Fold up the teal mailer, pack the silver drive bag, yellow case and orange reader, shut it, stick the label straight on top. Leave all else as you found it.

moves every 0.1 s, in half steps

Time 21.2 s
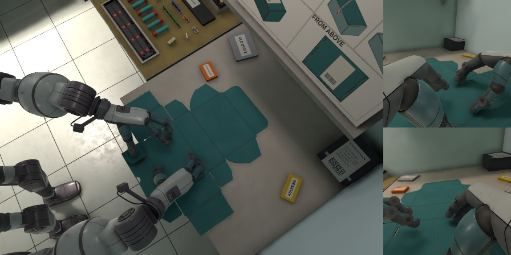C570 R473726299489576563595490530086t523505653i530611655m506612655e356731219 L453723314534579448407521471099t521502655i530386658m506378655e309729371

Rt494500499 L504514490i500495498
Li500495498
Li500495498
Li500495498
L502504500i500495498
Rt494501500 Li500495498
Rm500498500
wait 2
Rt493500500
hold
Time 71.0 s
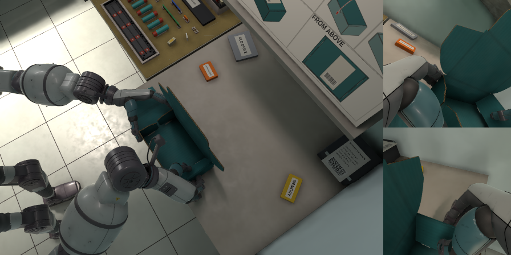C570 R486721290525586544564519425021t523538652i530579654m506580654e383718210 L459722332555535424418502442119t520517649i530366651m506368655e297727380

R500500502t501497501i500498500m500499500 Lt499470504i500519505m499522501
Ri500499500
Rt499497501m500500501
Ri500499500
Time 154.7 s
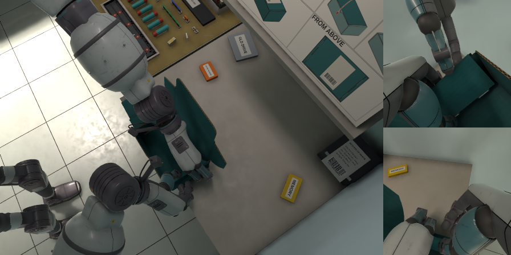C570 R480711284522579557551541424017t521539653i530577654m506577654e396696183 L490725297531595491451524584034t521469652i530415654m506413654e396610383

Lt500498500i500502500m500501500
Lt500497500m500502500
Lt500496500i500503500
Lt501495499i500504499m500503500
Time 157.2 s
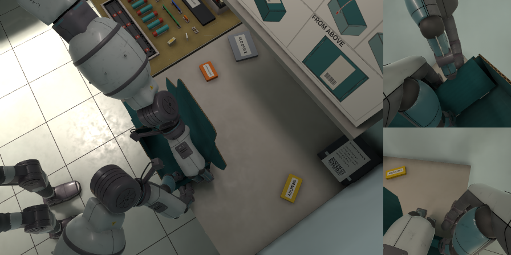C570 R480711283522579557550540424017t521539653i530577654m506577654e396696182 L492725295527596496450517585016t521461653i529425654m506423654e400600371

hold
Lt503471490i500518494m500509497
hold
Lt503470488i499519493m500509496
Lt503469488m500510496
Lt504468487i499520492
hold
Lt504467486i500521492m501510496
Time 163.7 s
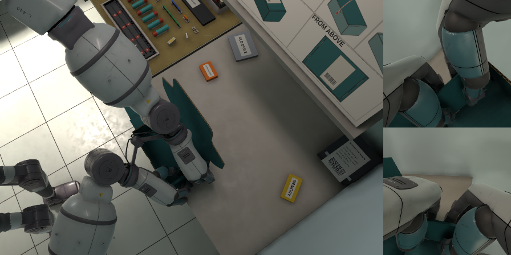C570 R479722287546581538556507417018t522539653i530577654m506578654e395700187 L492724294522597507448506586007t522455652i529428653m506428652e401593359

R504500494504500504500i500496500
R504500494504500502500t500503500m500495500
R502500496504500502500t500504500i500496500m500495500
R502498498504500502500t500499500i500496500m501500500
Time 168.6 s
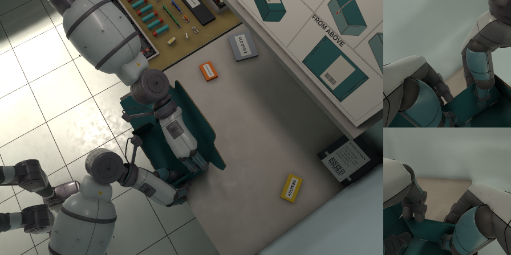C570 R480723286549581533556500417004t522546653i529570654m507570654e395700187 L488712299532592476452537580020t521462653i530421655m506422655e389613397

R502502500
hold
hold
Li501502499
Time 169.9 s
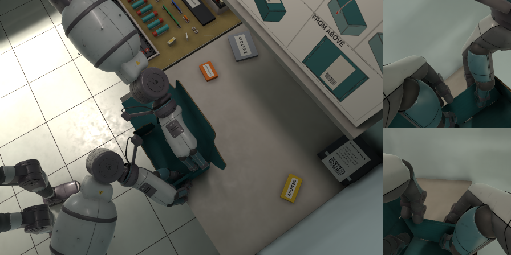C570 R480723286549581533556500417003t522546652i529570654m507570654e395700187 L488711299531592477452536580019t521462653i530424654m506422654e388610397

R500502500 L498510504i500498500
L500514502
L502514502
Rt504532486i500476489m500487494 L500516500
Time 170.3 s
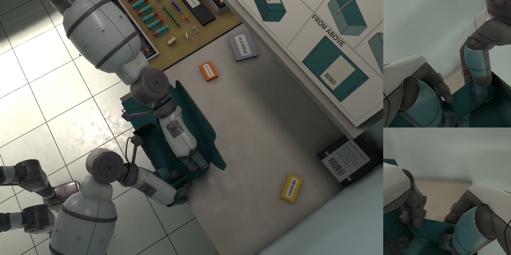C570 R480723286549581533556500417003t522546652i529570654m507570654e395700187 L488713300531592477452536580019t521462653i530424654m506422654e388612397

L498516500i500498501
L500512500i500497501
Ri504475489m501489495
hold
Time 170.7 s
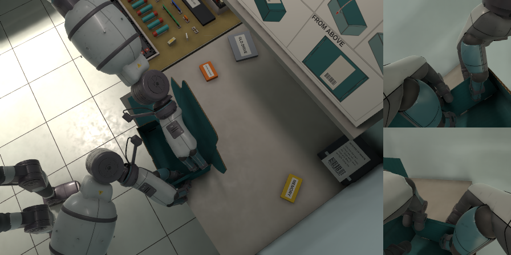C570 R480723286549581533556499417003t521546652i526570654m506569654e395700187 L488715300531592477452536580020t521462653i530422655m506422654e388614397

L500500498
L500498498
Rt501533486i499476489 L500482498i500497500
R500502502 L500468498
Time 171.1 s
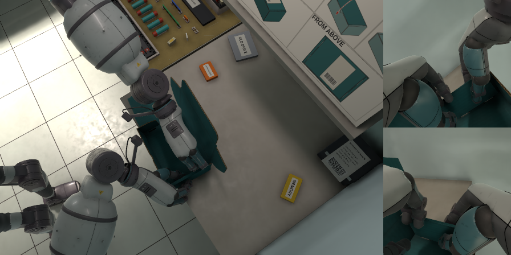C570 R480723286549581533556500417003t522546653i525569654m507569654e395700187 L488712300531592477452536580020t521462653i530421654m506422654e388613397

R500506500 L500474492
R500510500i504475488m500489494 L500492488i500501500
hold
L502500498
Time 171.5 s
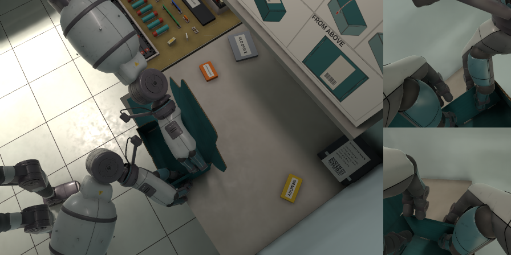C570 R480723286549581533556500417003t524546653i531569654m506568653e395700187 L488710298531592478452535580020t521462653i530421654m506422654e389610396

Ri499477489m500490495 Li500501500
Rt499533485i497478490
L500502500
Ri504475488 L500508500
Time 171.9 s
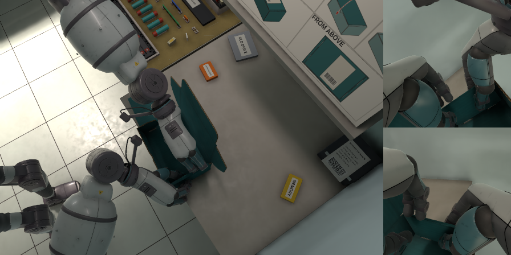C570 R480723286549580533556500417003t523546653i528569654m505568653e395700187 L488710298531592478452536580020t521462653i530422654m506422654e389610396

L500512500
Ri500476489m502491496 L502514500
L502514500
Rt498533485i498478489 L500518502
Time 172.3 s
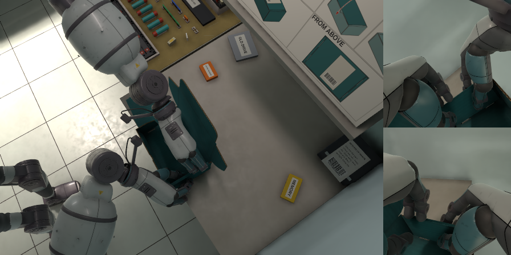C570 R480723286549581533556500417003t525545653i535568654m506568653e395700187 L488712298531592477452536580020t521462653i530421655m506422654e389612396

Ri494480491m500490495 L500522502
L500528500
L500532500i500503500
Ri496478489 L500532502
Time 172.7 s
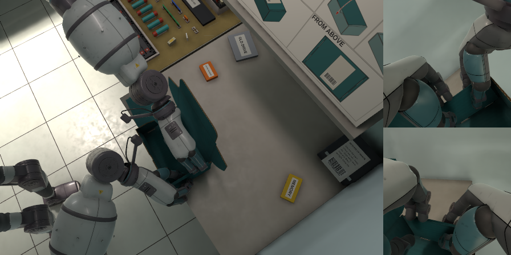C570 R480723287550580533556500417003t523546653i532570654m505569654e395700188 L487713298532592476452538580022t521462653i529418655m506422654e388614398

Li501505499
Li501506499
Li501507499
Rt498530487i494481492m502491496 L502528500
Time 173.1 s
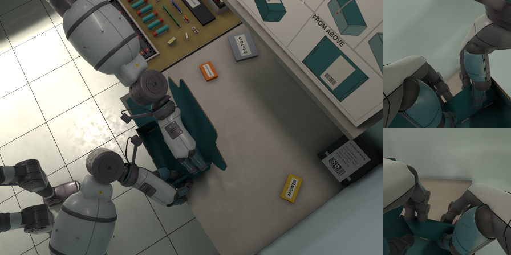C570 R480723286550580533556500417003t524546653i535569654m505569653e395700187 L487713298532591475453538579022t521462653i530418655m506422654e388615398

Rt496523491i494485494m501493497 Li501508499
Rt495518494i496487495m501495498 Li501509499
Rt495514495i499488496m500495498
Rt495512496i500489496m501496498 Li500509499
Rt495511496i499491496 Li500509499
Rt495510497i500491497m500497499 Li500509498
Rt495509497i500492497 Li500510498
hold
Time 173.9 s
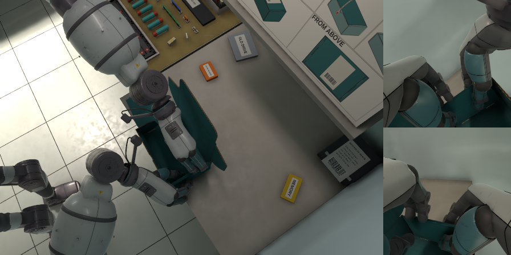C570 R480723286550580533556500417005t522544653i531570654m505570654e395700187 L488712298532591475452538579021t521462653i530420655m506422654e388615398

Rt496511497i499491497
Rt497514495i499489496m501496498 L498534500500502498500i500510498
L498536502494502494500
Rt497516495i499488496m501495498 L496536504492504492500
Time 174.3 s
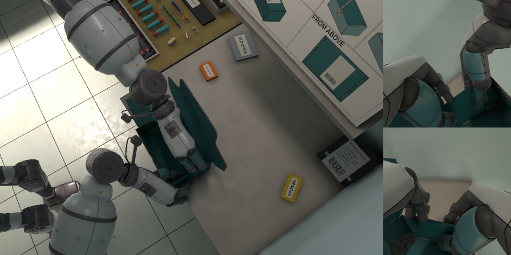C570 R480723286550580533556500417004t522545653i531570654m506569654e395700187 L488713298536589470455544578020t521462653i530421655m506422654e386621401

Rt497515495 L498538504492504492500
L498538502492504492500i500510497
L498538502492502494500
L500536502i500511497
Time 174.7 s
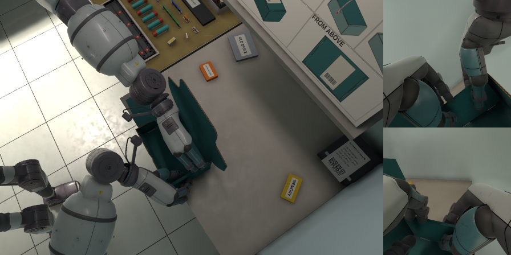C570 R480723286550580533556500417004t522545653i530570655m506569654e395700187 L488713299541583463459553574021t521462653i529420655m506421654e380635407

L500534500502500500500
L502532498
Li501512497
Rt498519493i499485494m500494497 L502530500i501513497m500501501
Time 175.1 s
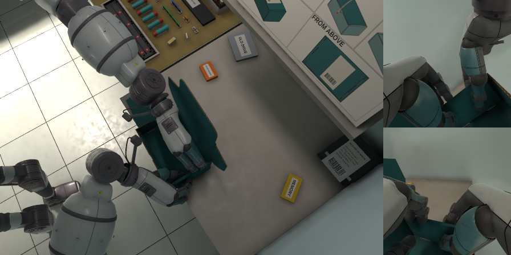C570 R480723286550580533556500417004t522545653i530570655m506569654e395700187 L488713299542582461460555573021t521462653i530420655m506421654e379638407

Rt500530488i499478490m500490496 L502518500
Rt501534485i498475488m500489495 L500506498
Rt501535484m501489495 L500494500i500513496
Ri495477489m501490495 L496482504t500502500i500510496m500498500
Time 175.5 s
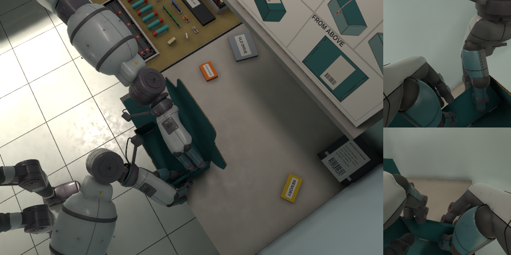C570 R480723286549580533556500417003t523545653i534568654m506568654e395700187 L488712298541583463459553574017t521462653i531427654m506422655e379636408

L484472520t500505501i499502498m500494500
Ri497476489m500489495 L472468536504502500500t500509500i499488501m500491499
L462472546508502502500t500511500i500480503m500489500
Rt503534485i504475488 L458476548512504502500t500511500i500480502m500489500
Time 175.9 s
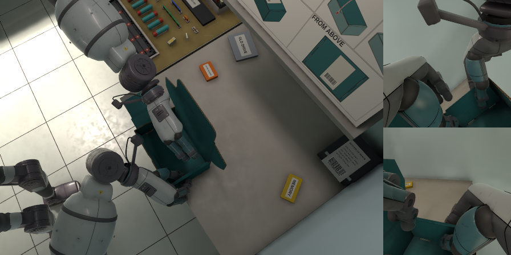C570 R480723287549580533556500417003t521546653i527569654m506569654e395700187 L482706305541584465460551576033t521470653i530420653m506414654e375626414

L458480548516506504500t500511500i500483501m500489500
L458484548516504506500t500511500i500486501m500489500
L462486538502496510500t500512500i500488500m500489500
L462490530486488514500t500512500i500489500m500489500
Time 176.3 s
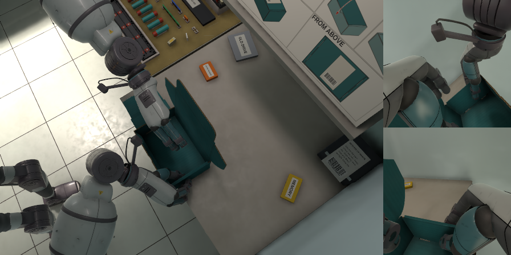C570 R480723286549580533556500417003t521545653i528568654m506569654e395700187 L472701316537588470457544579067t521486653i530398655m506398655e370612420

L462494526478484514500t500512500i500489500m500489500
L466494528476482514500t500512500i500489500m500489500
L466494526476482514500t500511500i500489500m500489500
L464492524478482514500t500511500i500489500m500489500
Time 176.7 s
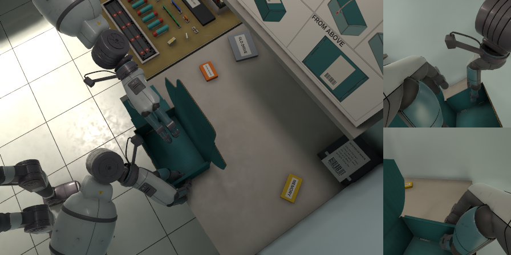C570 R480723286549580533556500417003t521545653i528568654m506569654e395700187 L463699321532586460442551564096t521500653i530384655m506384655e358620430

L464494524478482514500t500511500i500492501m500489500
L464494524476482514500t500511499i500490499m500489500
L464494526476482514500t501510497i500490497m500489498
L464494526476482512500t501510495i500489495m500489496
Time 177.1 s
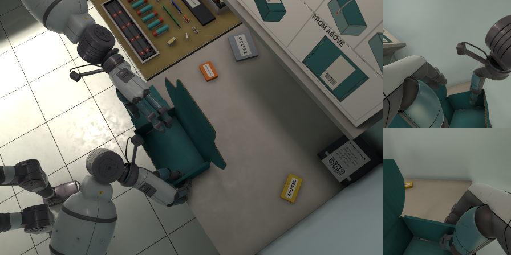C570 R480723286549580533556500417003t521546653i528568654m506569654e395700187 L455697326530581450429554545119t522513652i530371653m505370654e345630438

L466494524476482512500t500512494i500488494m500489495
L468496522476484514500t500512493i500488493m500488493
L472498522478484514500t498511494i500488493m500488493
L472500520478482512500t500511494i500489492m500489492
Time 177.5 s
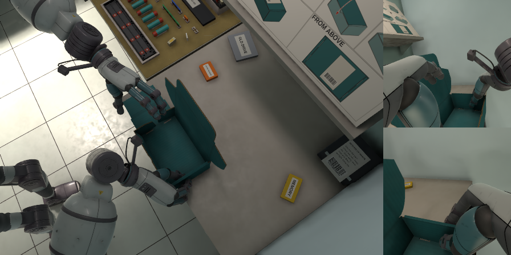C570 R480723286549580533556500417003t521545653i528568654m506569654e395700187 L448696331529575440419552526119t521527644i530356645m505355646e330641443

L474504522476482512500t499511493i500490492m500490492
L476504524476482514500t501507495
L478506522478482514500t500504497
L480510522478482512500
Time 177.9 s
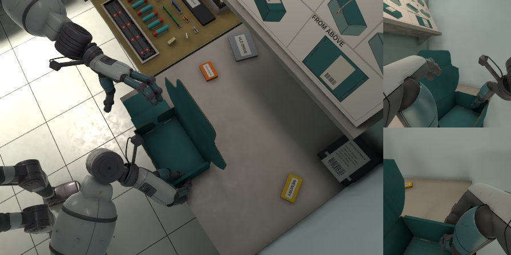C570 R480723286549580533556500417003t521545653i528568654m506569654e395700187 L443696336530567432411546506119t521536639i530348638m505347639e317654444

L480512524476482512500
L480514526476482514500
L484516526478482514500
Rt501534485 L484516524478482512500
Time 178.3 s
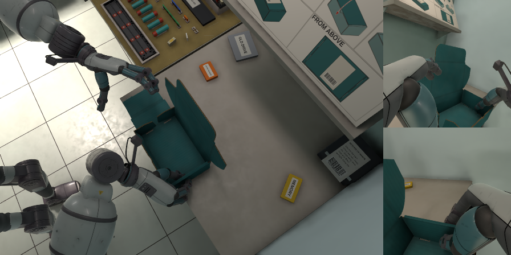C570 R480723286549580533556500417003t521546653i528568654m506569654e395700187 L439698341533558426408536487119t521537638i530348638m505347639e304666442

L484518522478480512500
L486518522478480512500
L490518522476482514500
L492518520476482514500
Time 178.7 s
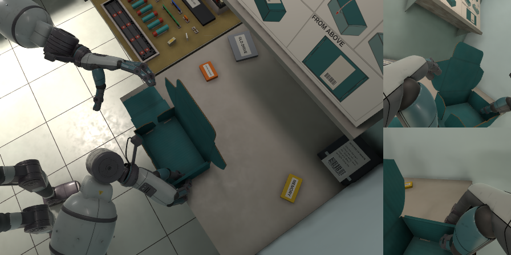C570 R480723286549580533556500417003t521546653i528568654m506569654e395700187 L436701346539548421408522468119t521537638i530348638m505347639e293677438

L492518516478482512500
L494518514478482512500e466546472
L498518512478482514500
L502520510478482512500
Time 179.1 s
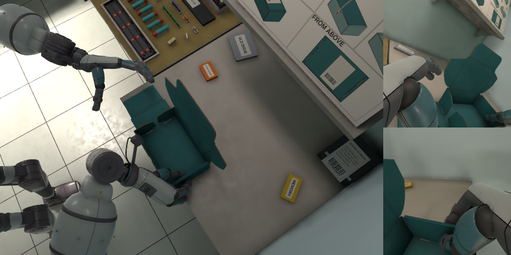C570 R480723286549580533556500417003t521546653i528568654m506569654e395700187 L435704349545539419412507454119t521537638i530348638m505347639e285686432

L508528508486488508500
L518536506492492506500
L530538498
L536540492
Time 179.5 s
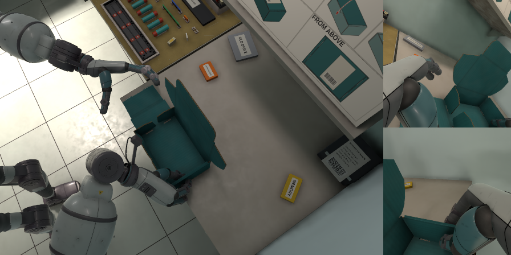C570 R480723286550580533556500417003t521546653i528568654m506569654e395700187 L439711350548536420414501449119t521537638i530348638m505347639e285694426

L538538490
L538538488
L540534488
L536532488
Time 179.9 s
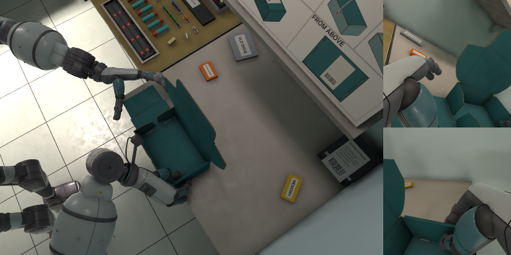C570 R480723286550580533556500417003t521546653i528568654m506569654e395700187 L447719348548536420414501449119t521537638i530348638m505347639e293699422

L524522492
hold
hold
hold
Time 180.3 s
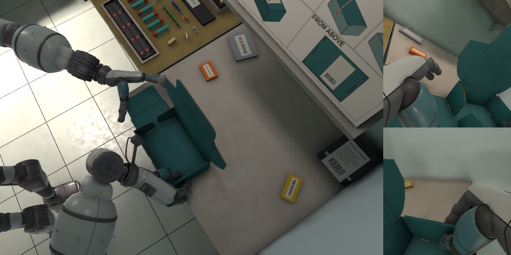C570 R480723286549580533556500417003t521546653i528568654m506569654e395700187 L450721347548536420414501449119t521537638i530348638m505347639e295700420

L512502480
L524504458500498500500
L528504448e526540452
L528504450500496500500e526538452
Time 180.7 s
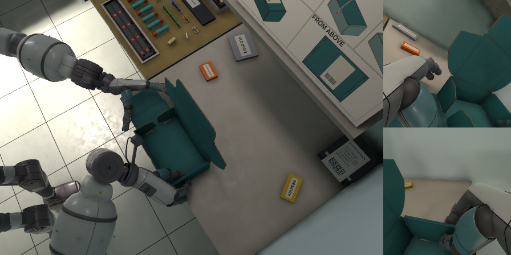C570 R480723286549580533556500417003t521545653i528568654m506569654e395700187 L455722338549536420414501448119t521537638i530348638m505347639e299706413

L528502450e526538448
L526504452500498500500t500497502i500502502m500502502e524536450
L516500472t500493504i500506505m500505505e514520468
Lt500490506i500509507m500509507e502506490
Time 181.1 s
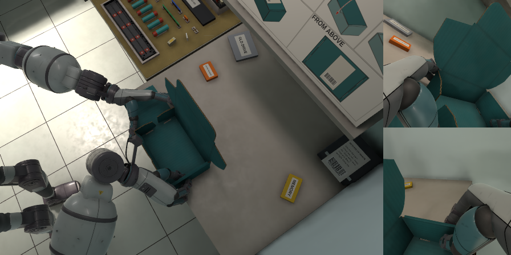C570 R480723286549580533556500417003t521546653i528568654m506569654e395700187 L459722330550536421415501447119t521535640i530351641m505350642e304712404

L498500504t501497503i500511508m500511508
Rt500534485i501475488 L498500504500498500500t501503498i500501499m500511507
L498500502i500499498m500511507
L498500502m500511506
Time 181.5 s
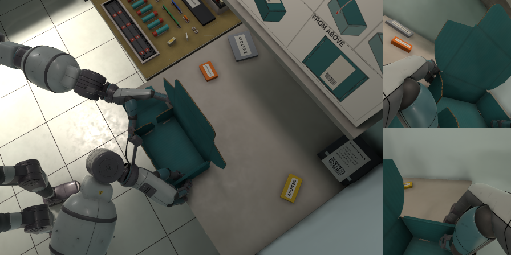C570 R480723286549580533556500417003t521545653i530568654m506569654e395700187 L458722331550535421415501447119t522536639i530353642m505364651e303713404

Lt500496502i500504502m500500499
Ri499477489 L498500504t500484508i499514506m500503498
L498500504t501472512i499521508m500506498
L498498504t501474511i499518506m500509501
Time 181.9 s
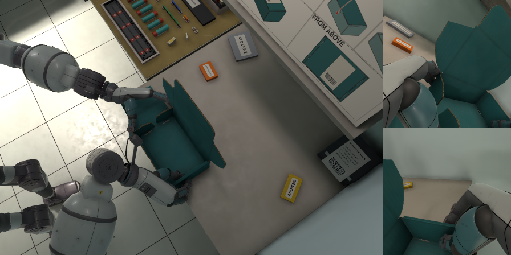C570 R480723286549580533556500417003t521546653i529568654m506569654e395700187 L458722332550535421415501447119t521526644i530363647m505366650e303712405

Ri500476489 Lt501474509i500518506m500512503
Lt501477506i500515505m501514503
Lt501477505i500514505m501515503
L502502500t500475504i499516505m500517503
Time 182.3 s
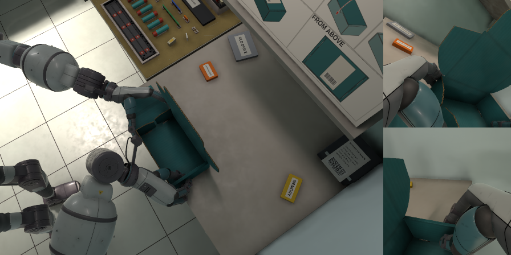C570 R480723286549580533556500417003t521546653i529568654m506569654e395700187 L458721332551535421416502446119t522519648i530369650m506369652e302712405

Lt500473505i499518506m500518504
Lm500520503
Li499520505
hold
